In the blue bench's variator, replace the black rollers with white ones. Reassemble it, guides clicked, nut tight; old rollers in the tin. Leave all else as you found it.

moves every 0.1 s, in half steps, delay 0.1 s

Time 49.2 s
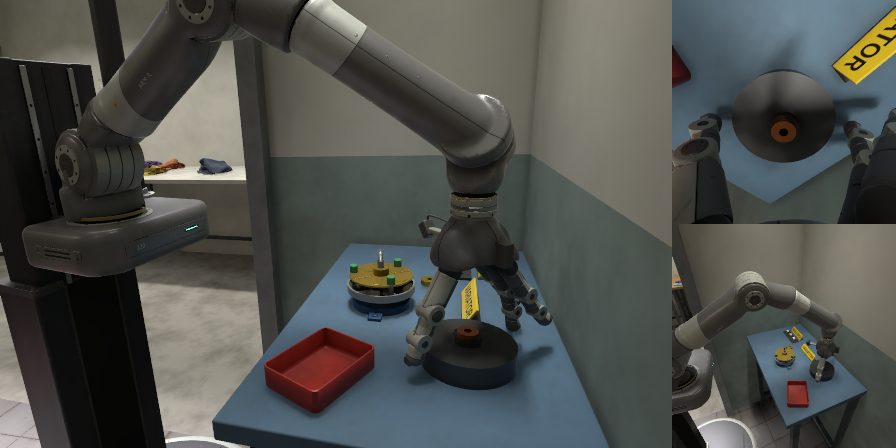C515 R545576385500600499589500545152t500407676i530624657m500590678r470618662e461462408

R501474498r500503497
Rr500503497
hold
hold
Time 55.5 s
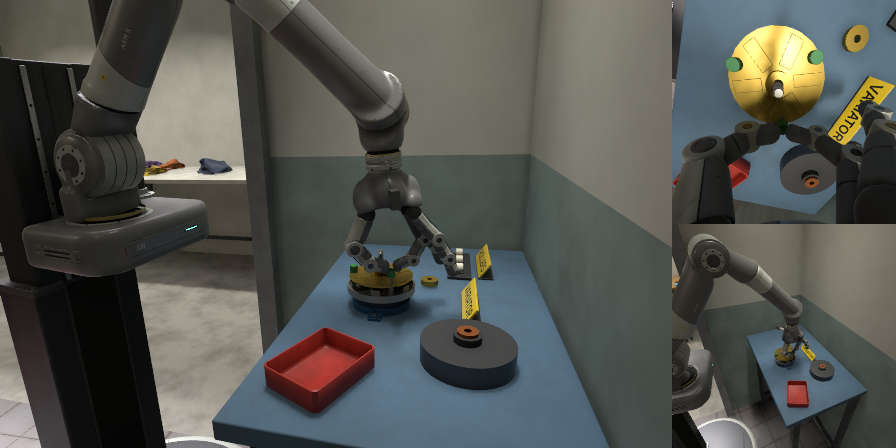C515 R522569422507600501599493513006t500483659i530598675m500512661r470596676e441438428

hold
R492494498500502500500t500516489i500498500m500475483r500498501
R481486494501508498500t500514491m500478486
R458482486501518498500t500513491i500498500m500480487
R428482474500532500500t500512492m500482488
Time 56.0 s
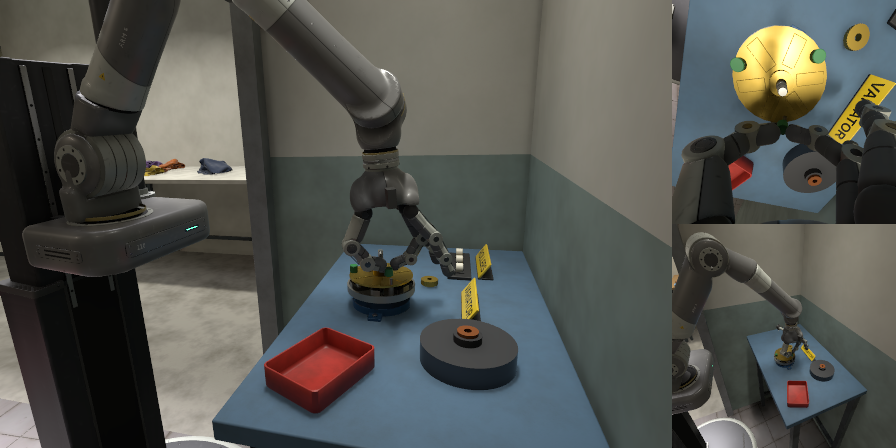C515 R519567421508600501599492508006t500483659i530596676m500512661r470595676e436435428

R407494468500542500500t500511493i500499501m500483489
R395514466501546498500m500484490
R405542469500542500500t500510494
R425570473500536500500m500485491
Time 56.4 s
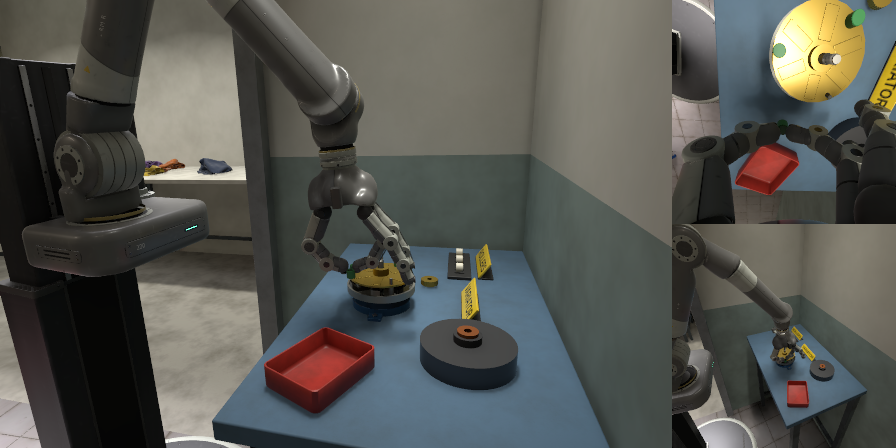C515 R496570413509600498596491473006t500483659i530595676m500512661r470595677e425429431

R451580484500524500500
R473572491499512502500
R489554496
R497532501
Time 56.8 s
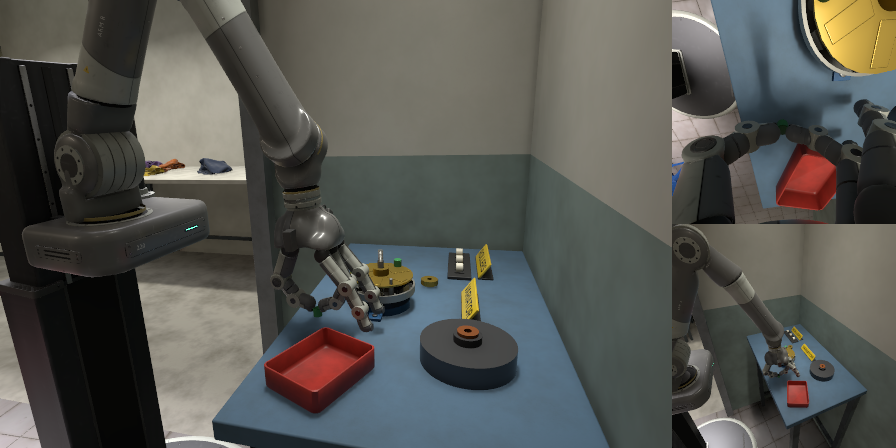C515 R489584411508600497592492462006t500483659i530595677m500512661r470594677e433433427

R500514500
R500504500
R500502500
hold
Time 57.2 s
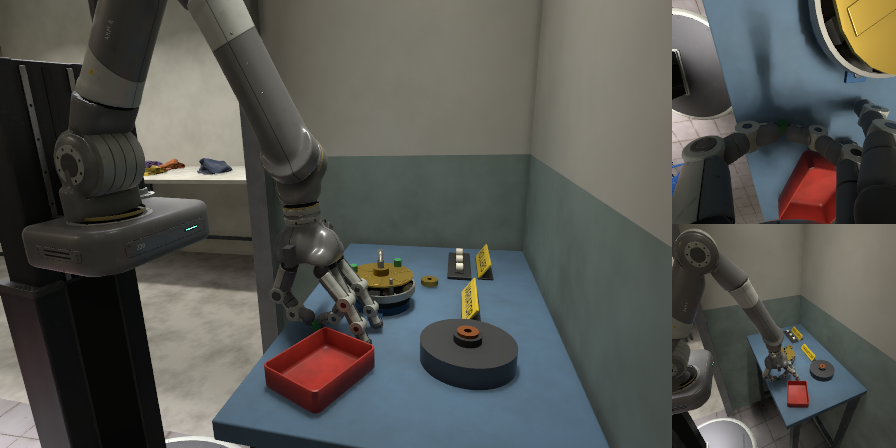C515 R489587411508600497592492462006t500483659i530595677m500512661r470594677e434434427

Rt500509494m500486492
Rt500505497m500493496
Rt500500501m500499500
Rt500498500m500501500
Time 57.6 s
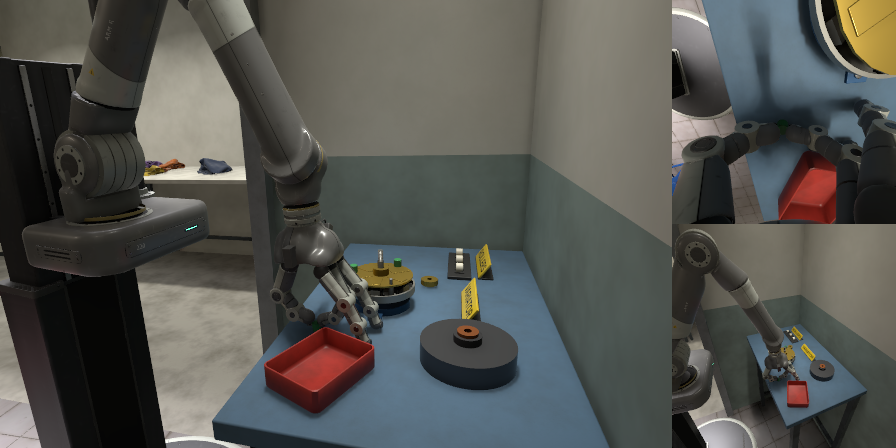C515 R489587411508600497592492462006t500483659i530595677m500512662r470594677e434434427

Rt500497500m500503500
Rt500495500m500505500
Rt500492499i500510495m500510499r500510495
Rt500495499i500517491m500508499r500517491
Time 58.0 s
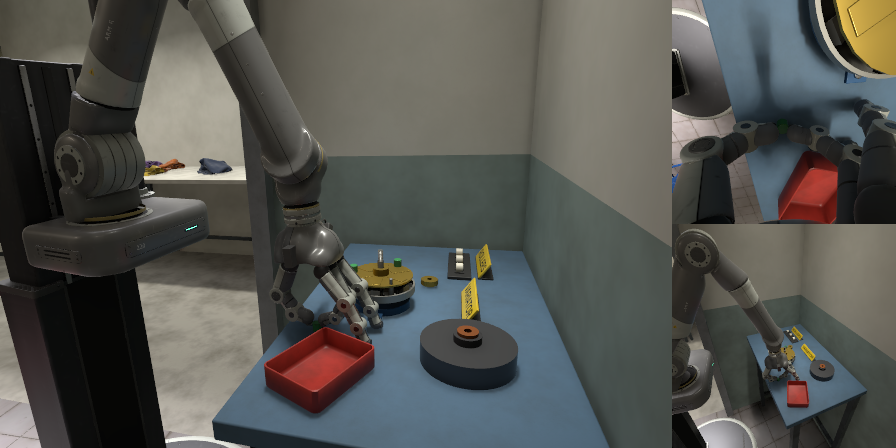C515 R489587411508600497592492462012t500480659i530595676m500516662r470595677e434434427

Ri500519489m500505499r500519489
Ri500516489r500516489
Ri500513490r500513490
R500490500i500511491r500511491
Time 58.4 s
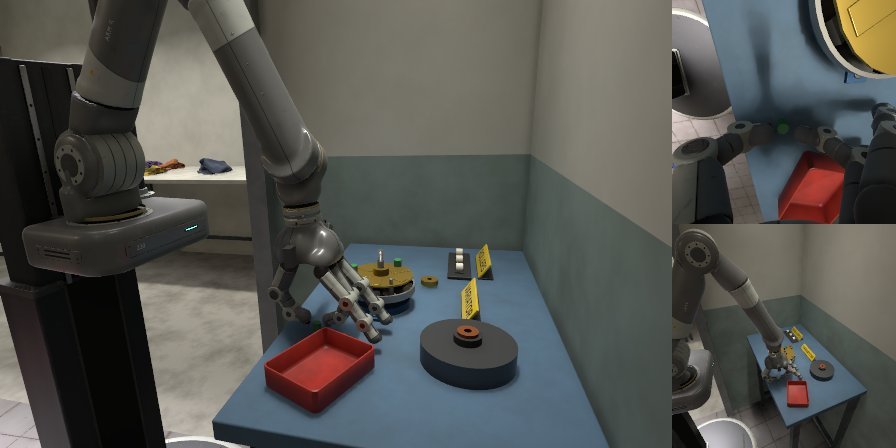C515 R489587411508600497592492462023t500476658i530615665m500522661r470615665e434434427

R500476500
R510456509500502500500
R528436524500506500500
R546426538500508500500r500501499
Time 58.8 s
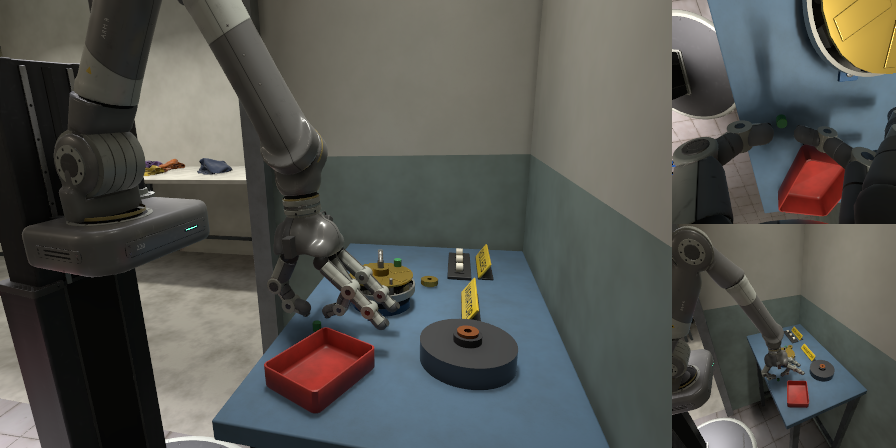C515 R492578413508600497591491460023t500476658i530624658m500522661r470624658e428430431

R561428552500512500500
R573436560501514503500
R580446564501514503500
R583458569502516501500
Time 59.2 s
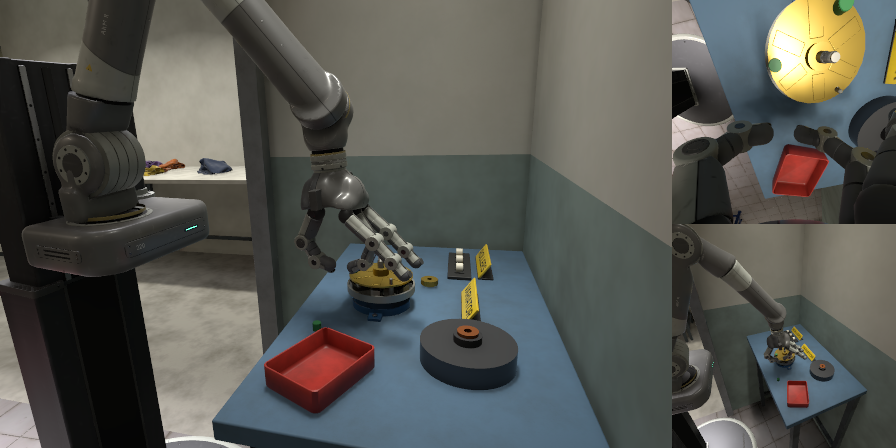C515 R505565424507600496587492452023t500476658i530624657m500522661r470624657e428430437

R584470572502516501500
R581490569500514500500
R571520559500512500500
R550536541500510500500
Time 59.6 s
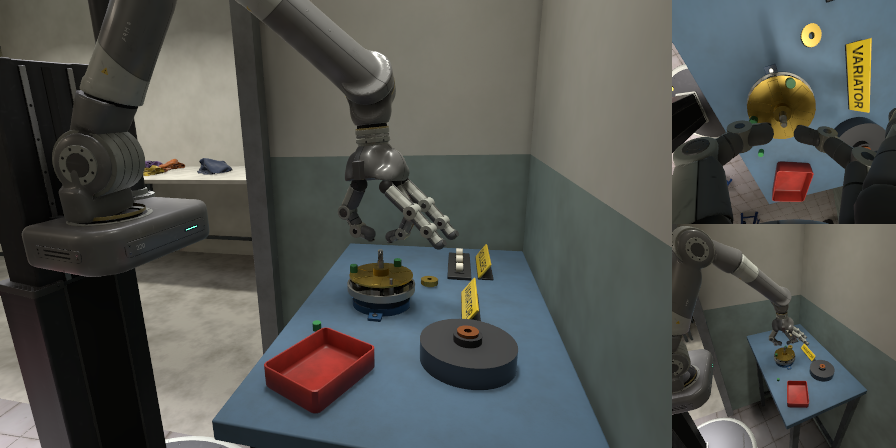C515 R524562441505600496581493441023t500476658i530624657m500522661r470625657e440435442

R525538521
R507528504e517510493
hold
R499502497
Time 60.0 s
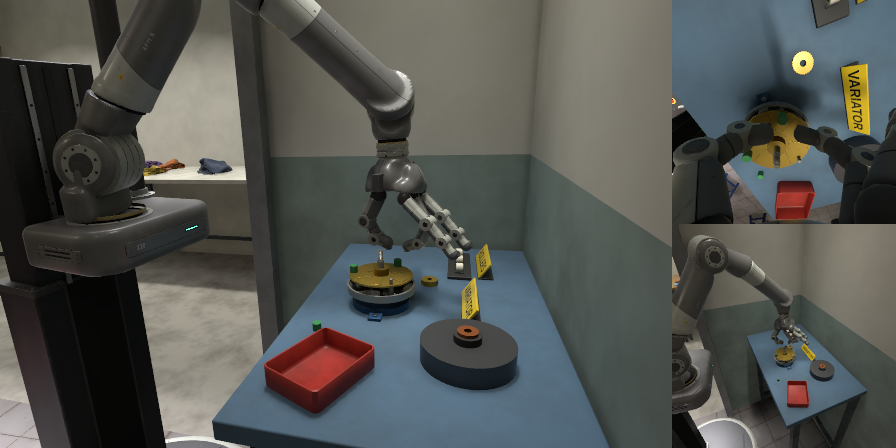C515 R528567444505600495579493439023t500476658i530624657m500522661r470625657e446439442

hold
hold
R500514500
R500526500
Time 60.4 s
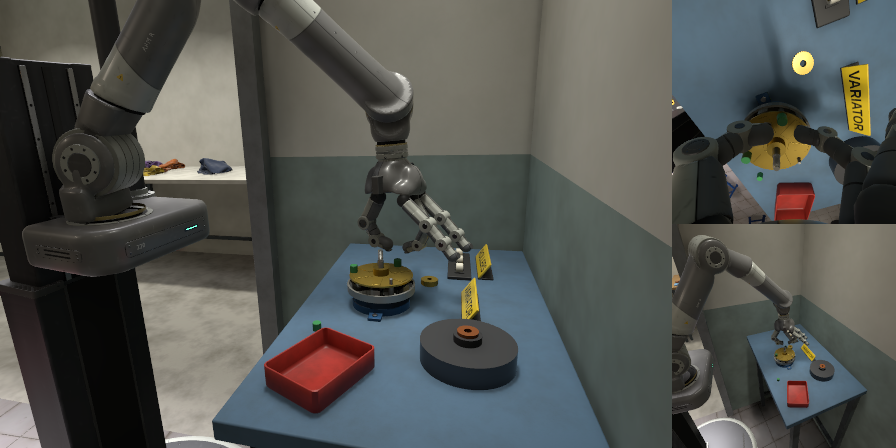C515 R528568444506600496579493439023t500476658i530624657m500522661r470625657e446439442

R500528500
R500524500
R500514500
hold
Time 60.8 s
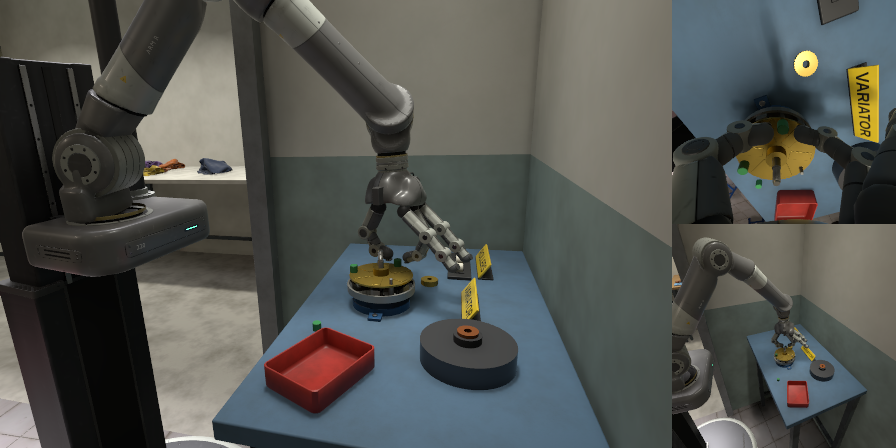C515 R528574444505600496579493440023t500476658i530624657m500522661r470625657e449441442

hold
Rt500504500m500495500
Rt500505500
Rt500505500m500494500
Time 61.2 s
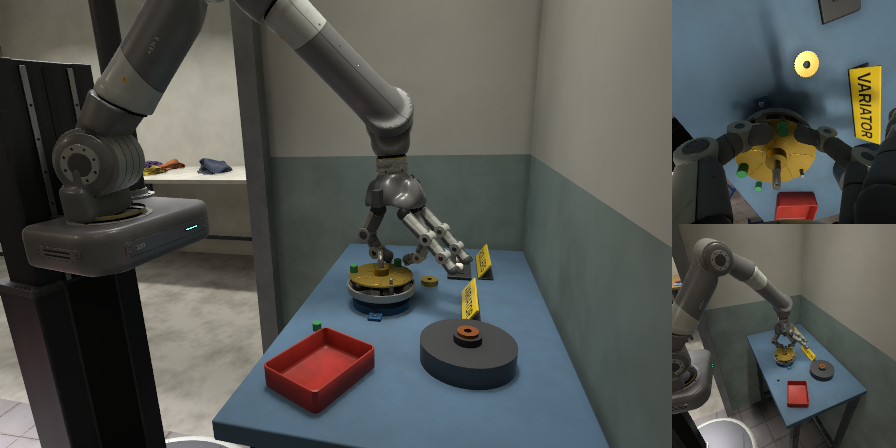C515 R528574444506600496579493439020t500477658i530624657m500520661r470625657e449441442

Rt500504500m500494500
Rt500503500m500494500
Rt500503500m500498500
Rt500504496i500498502m500490494r500497503
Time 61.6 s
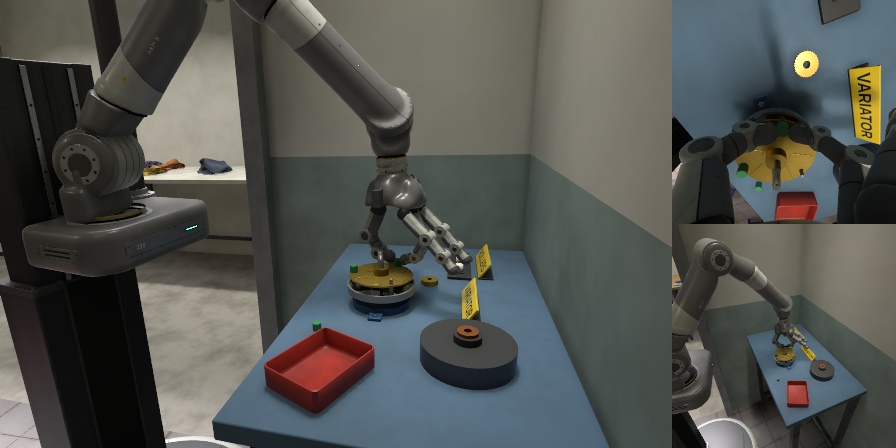C515 R528573444506600496579493439010t500481659i530624657m500515661r470624657e449441442

Rt500510492i500493506m500481487r500493506
Rt500515489m500474481r500493506
R498498499t500513492i500492506m500478486r500492506
R498494499t500514492i500492506m500476486r500492506
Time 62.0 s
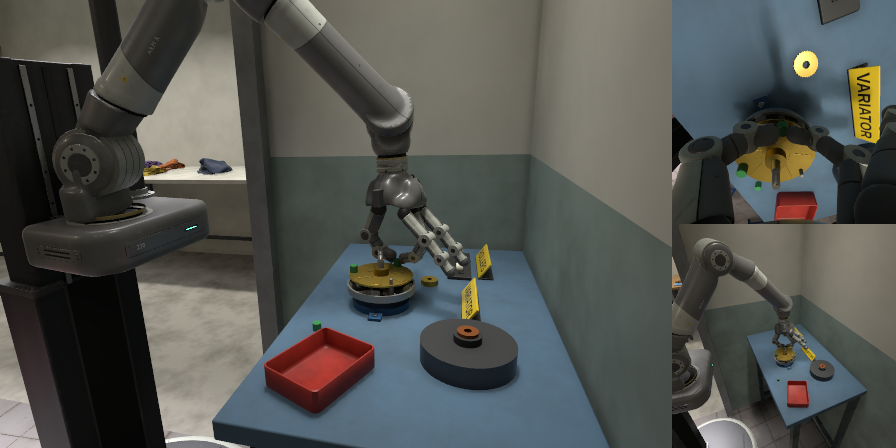C515 R528573444506600496579493440007t500482657i530616664m500513659r470616664e449441442

R498488499t500515492i500492506m500476485r500492506
R498484499t500516490i500492505m500474483r500492505
R498482499t500518489i500492505m500472480r500492505
R500478500t500518489i500492505m500471480r500492505
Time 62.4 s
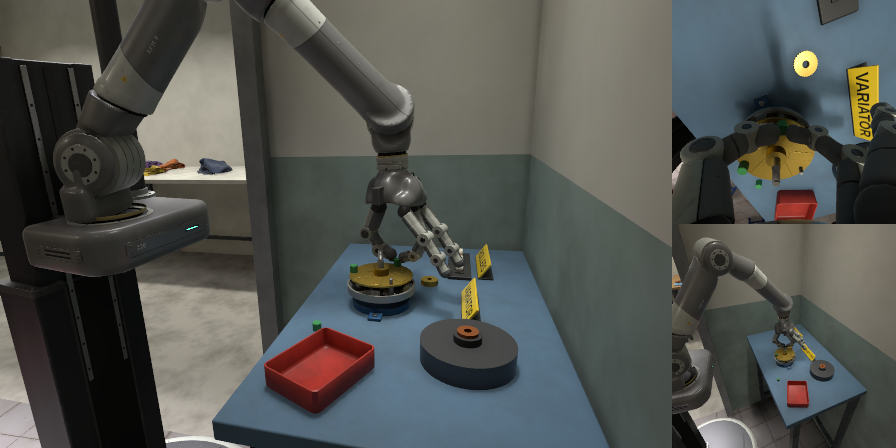C515 R528570444506600496579493439006t500483658i530607670m500512661r470607670e447440442

R500488500i500492505r500492505
R500492500i500493504r500492504
hold
hold
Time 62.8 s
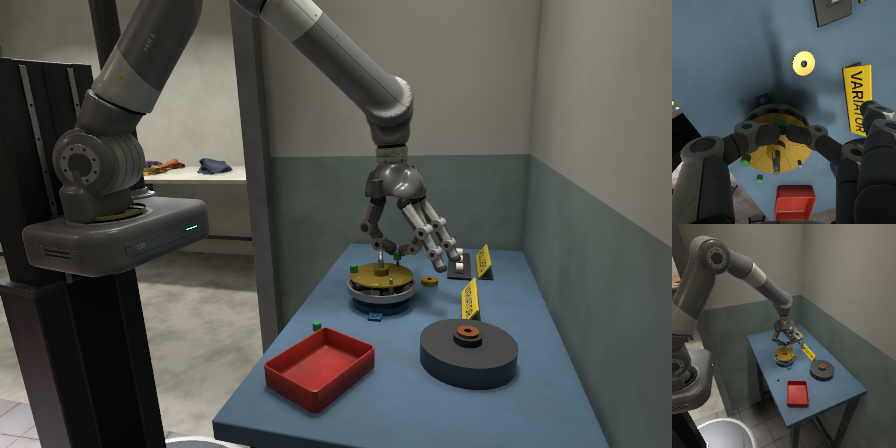C515 R528569444506600496579493439006t500483659i530599675m500512661r470598675e446439442

Ri500498501r500496501
hold
R502498501t500517489m500473481
R510490503t500515491i500498500m500477484r500499501
R520482509t500513492m500479486
R548486520t500512493i500498500m500481488
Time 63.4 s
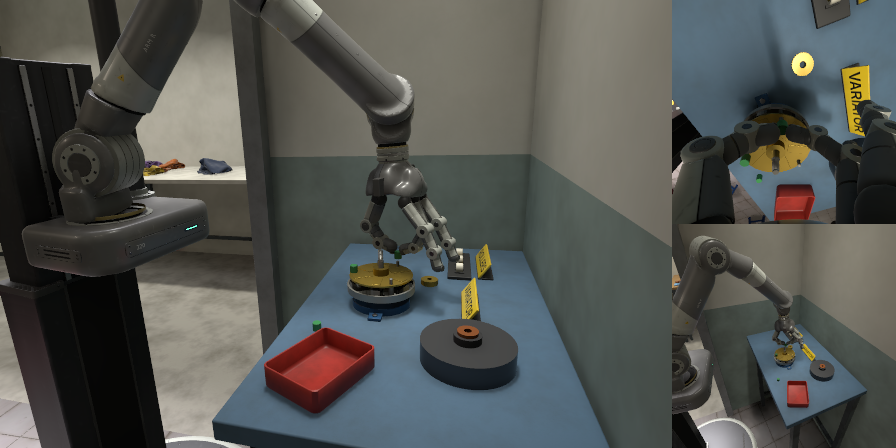C515 R530567445506600496579493439006t500483659i530596676m500512661r470594676e447440442

R577498529501502498500t500511494i500498501m500483489
R593518537t500510494
R593536537499500497500m500484490
R580558532t500509495m500485491
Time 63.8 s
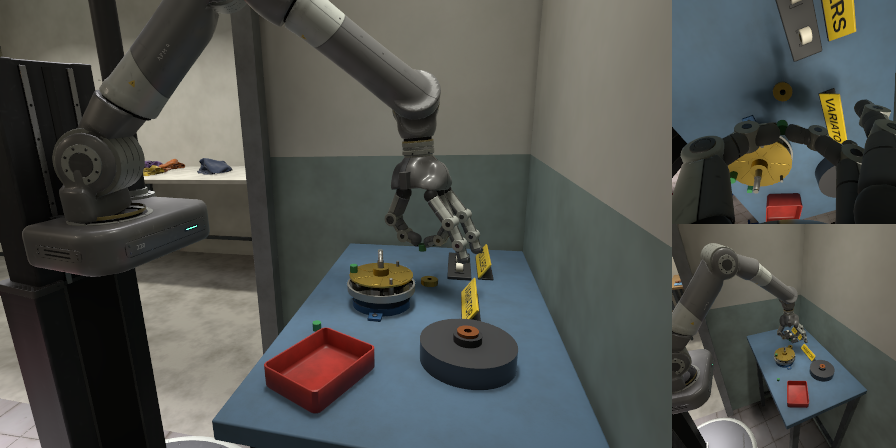C515 R549570452506600495579492439006t500483659i530594676m500512661r470594677e460451446

R563572527
R537570514
R517556506m500486491
R504536501
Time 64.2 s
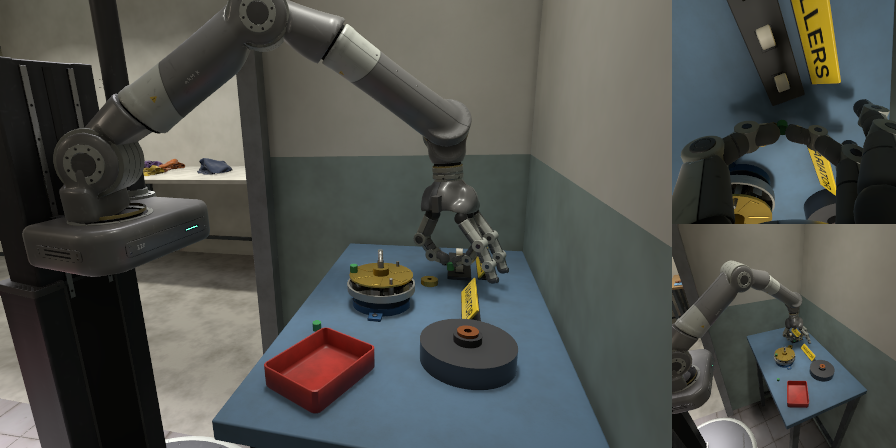C515 R558583456506600495579492439006t500483659i530594677m500512661r470594677e470464449

R500520500
R498510499
hold
hold
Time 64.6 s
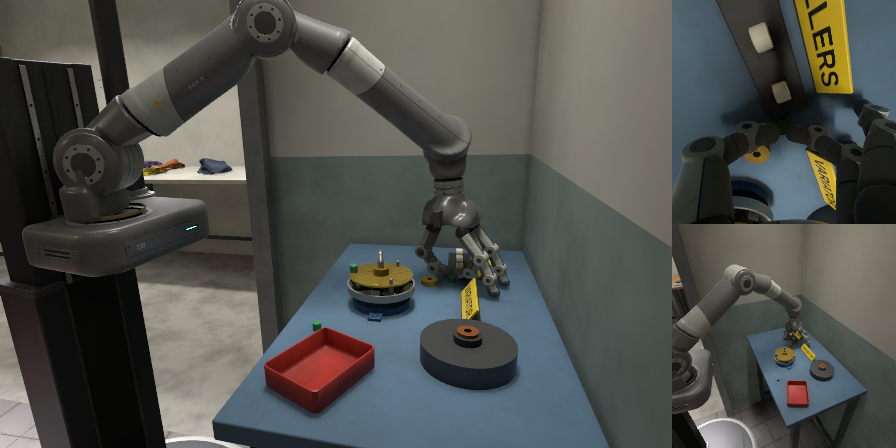C515 R558587456507600495579492439006t500483659i530594677m500512661r470594677e471465449

hold
Rt500504498m500493496
Rt500500501m500499500
Rt500498500m500502500
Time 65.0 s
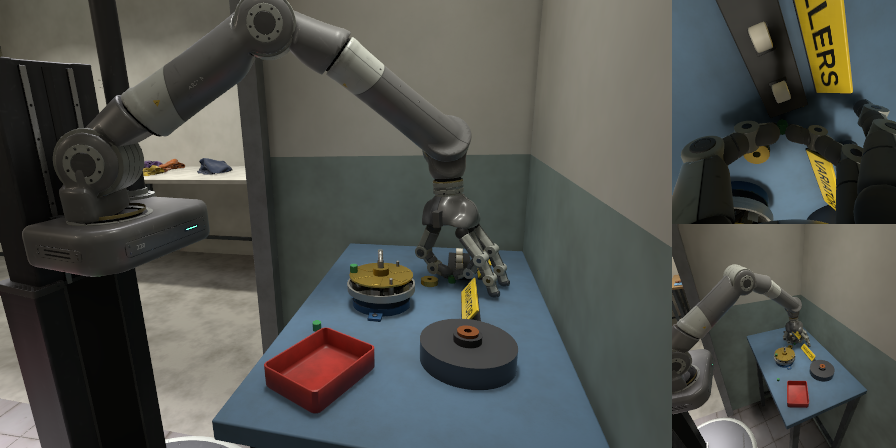C515 R558587456507600495579491439006t500483659i530594677m500512661r470594677e471465449

R500500500t500497500m500503500
Rt500495500m500505500
Rt500493499i500514493m500510499r500514493
Rt500495499i500517491m500508499r500517491
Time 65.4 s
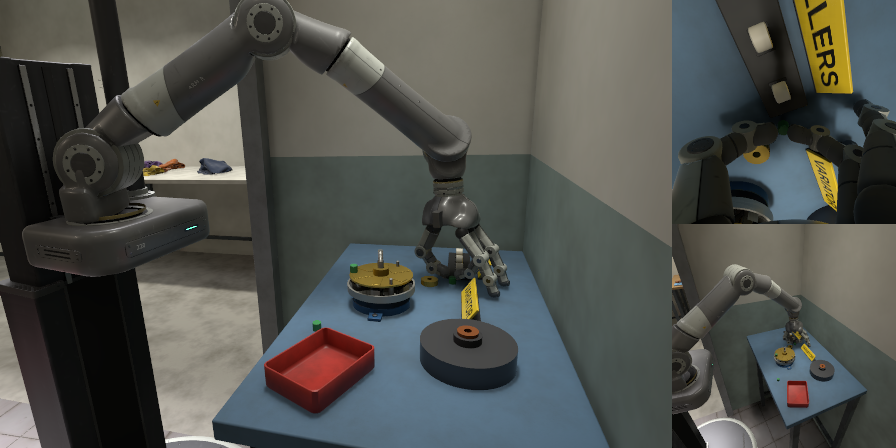C515 R558587456507600495579491439015t500478659i530596676m500517661r470596676e471465449

Rt500497499i500517490r500517490
Ri500516489r500516489
Ri500514489r500514489
R500490500i500511491r500511491
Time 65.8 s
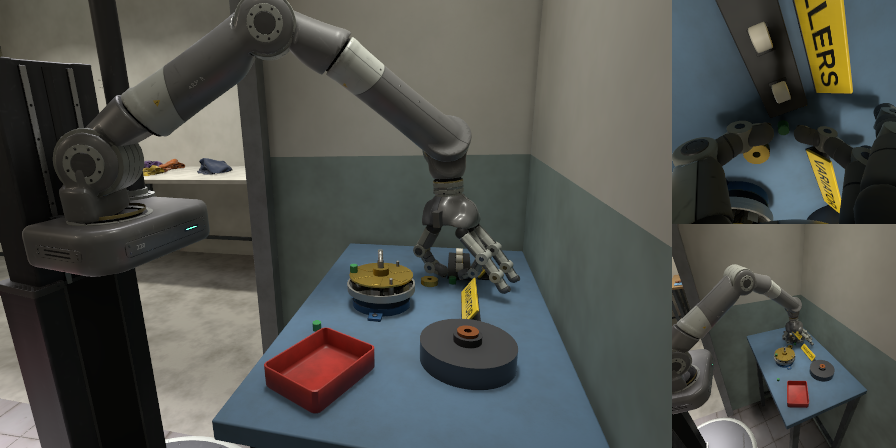C515 R558587456507600495579492439023t500475658i530620661m500522661r470620661e471465449

R498476499t500501500
R485454495500506500500t500501500i500503497m500499500r500503497
R461432485500518500500r500502499
R434422476500530500500i500501499
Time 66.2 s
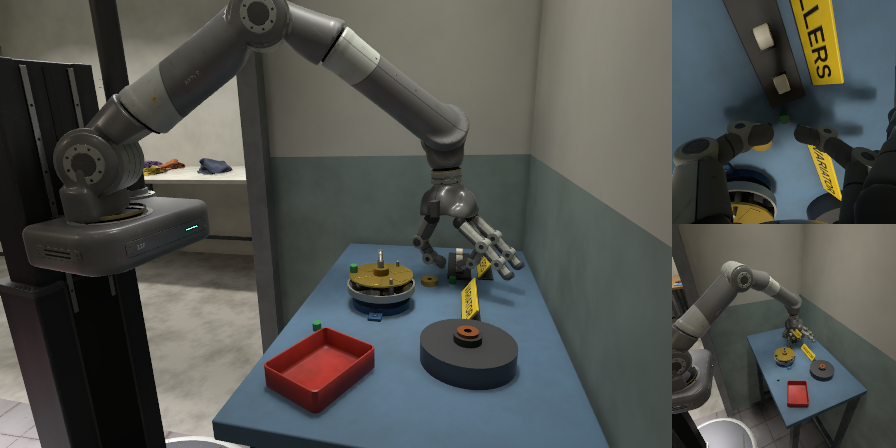C515 R553575454507600495573491432022t500476658i530624657m500521660r470625657e466457448

R415426470499538502500
R403438468501544503500
R396448464501546503500
R390458462501548504500
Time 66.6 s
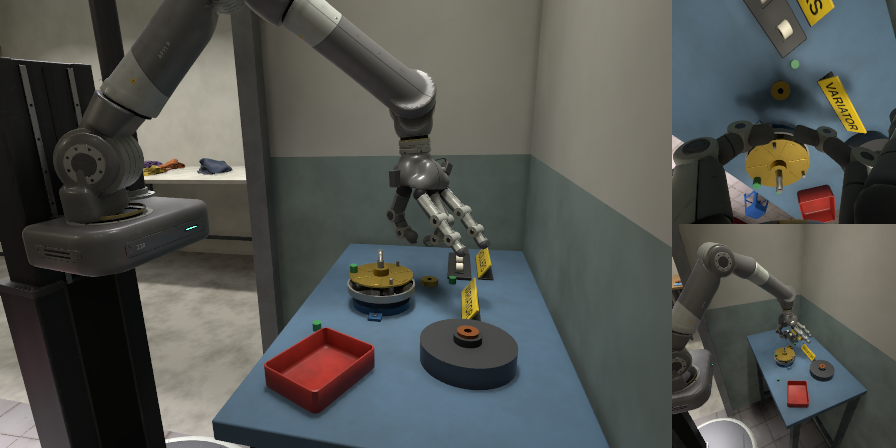C515 R531562446505600494546492412022t500476658i530625657m500521660r470625657e448440448

R388470461501550504500
R394492463501548503500
R404518466501544503500
R428534476501534504500
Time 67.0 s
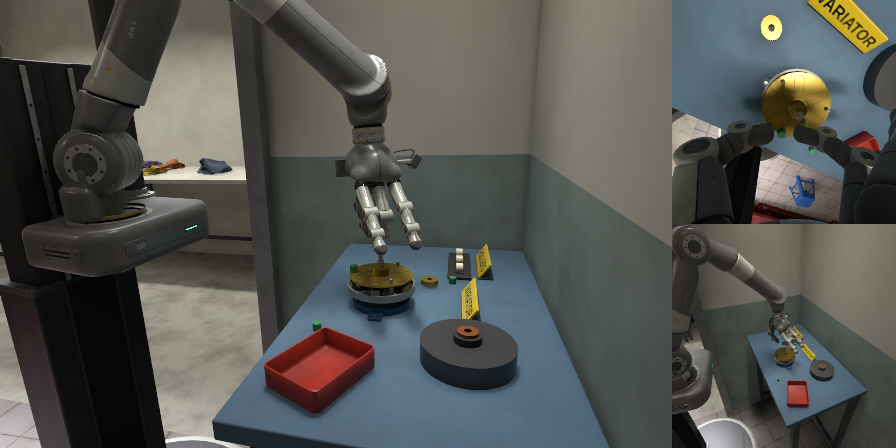C515 R511561439503600494516493402022t500476658i530625657m500521660r470625657e432431447

R462540488499518504500
R487532496
hold
R500502500
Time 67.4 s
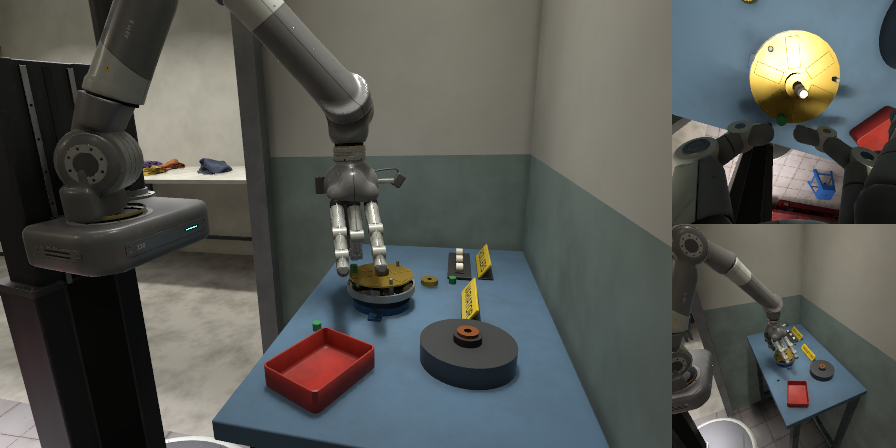C515 R506568438501600493508493401022t500476658i530625657m500521660r470625657e433431447

R500500500
hold
R500506500
R500518500
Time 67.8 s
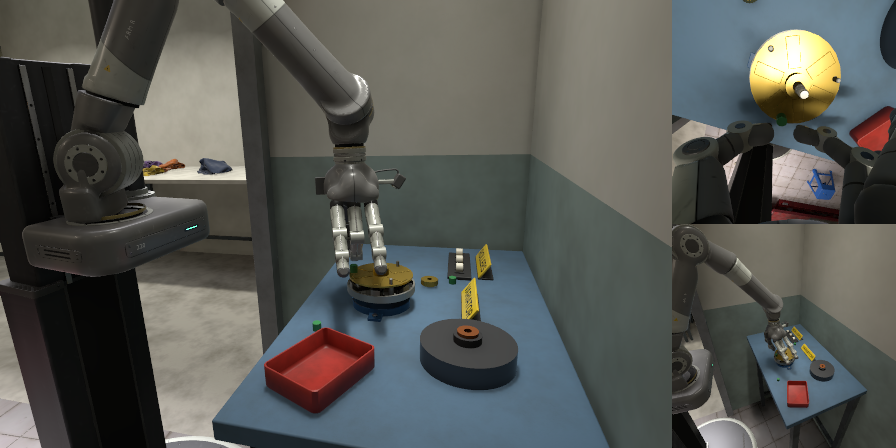C515 R506569438501600493509493401022t500476658i530625657m500521660r470625657e433432447

R500528500
R500528500
R500518500
hold
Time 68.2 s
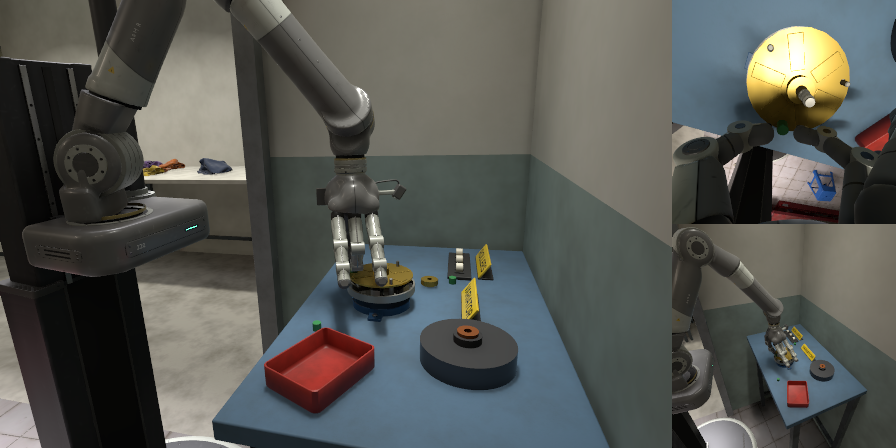C515 R506574438500600493509493401022t500476658i530625657m500521660r470625657e437434447

hold
hold
Rt500505500m500494500
hold
hold
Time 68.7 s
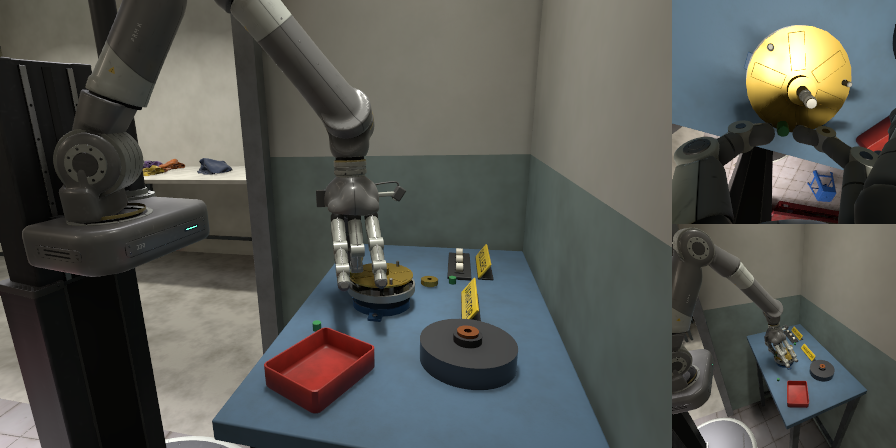C515 R506574438501600493509493401014t500480658i530625657m500517661r470625657e437434447

Rt500504500m500494499
Rt500503500m500494500
Rt500499500m500499500
Rt500504496i500498503m500490494r500498502
R500502500t500511493i500495504m500481487r500495505
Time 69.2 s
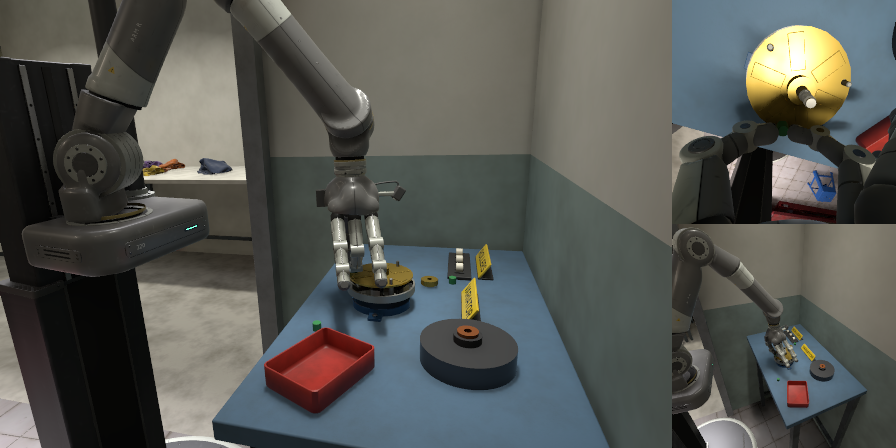C515 R506573438501600493509493401010t500481658i530624657m500514660r470624657e437434447

Rt500515490i500493506m500475482r500492507
Rt500512493i500492506m500480488r500492507
R500500500t500514493i500492506m500478487r500492506
R500496500t500514492i500492506r500493505
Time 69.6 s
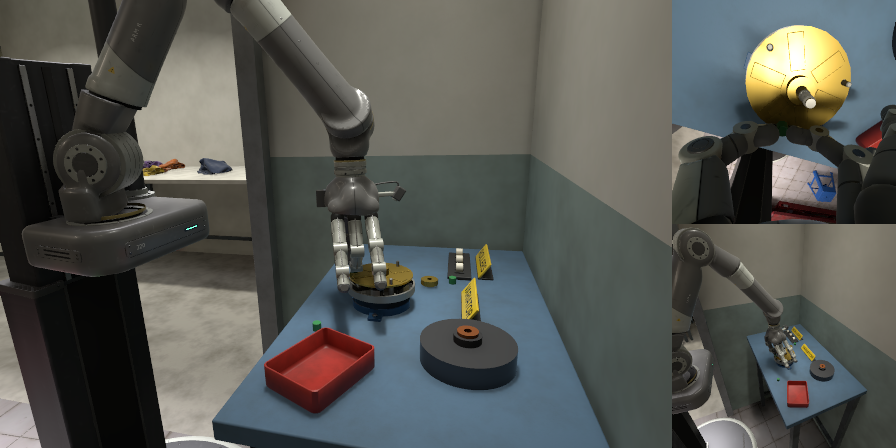C515 R506573438501600493509493401007t500482657i530615665m500512659r470614666e437434447

R500492500t500515492i500492505m500477486r500494504
R500488500t500516491i500492505m500475484r500493504
R500484500t500517490i500492505m500474482r500493504
R500480500t500518488i500492505m500472480r500493504
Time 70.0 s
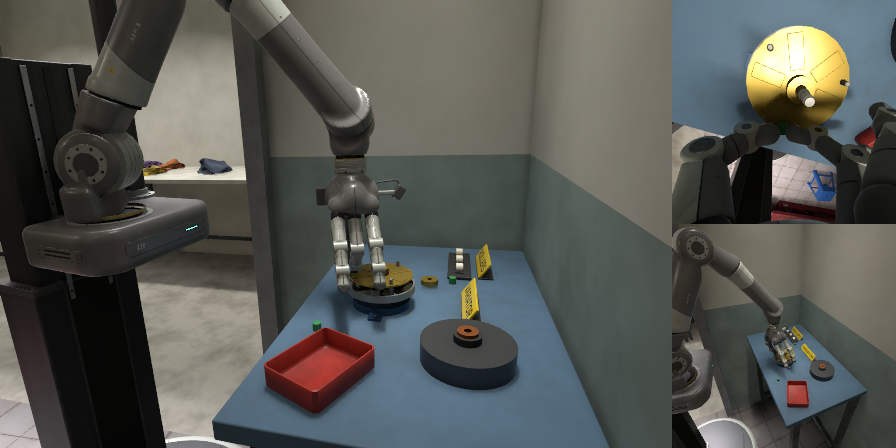C515 R506571438500600493509493401006t500483659i530605671m500512661r470606671e436433447

R500478500t500520488i500492504m500471479r500492504
R498488499i500491504r500493504
R500496500i500493503r500494503
Rt500519487r500494503
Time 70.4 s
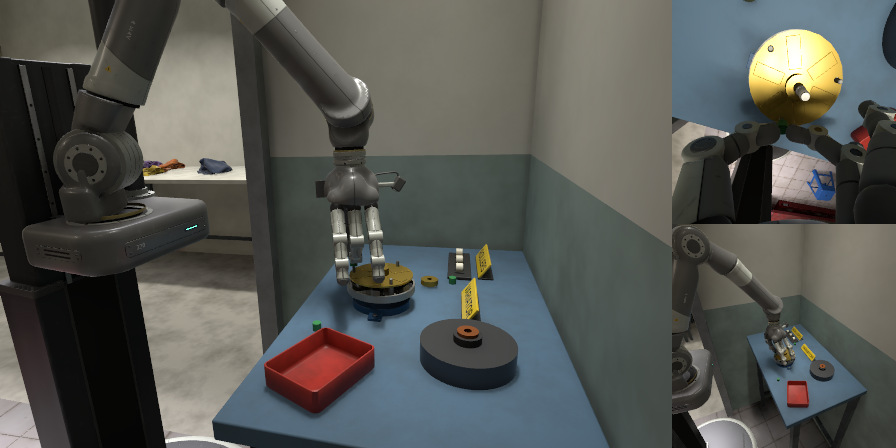C515 R506569438501600493509493401006t500484659i530596675m500512662r470598675e434432447

hold
R500500500
hold
R494494498500504500500t500516489i500499501m500474482
R489486496500510500500t500514491m500477485
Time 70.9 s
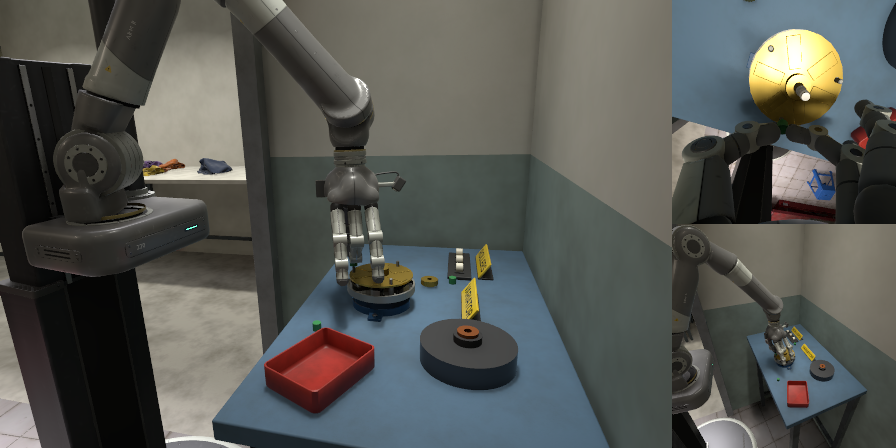C515 R505569438500600493507493401006t500483659i530595676m500512662r470595676e433432447

R470492488500524500500t500513492m500479487
R444512479500544500500t500512493m500481488
R431540473498554499500t500511493m500482489
R430564475497554501500m500483489
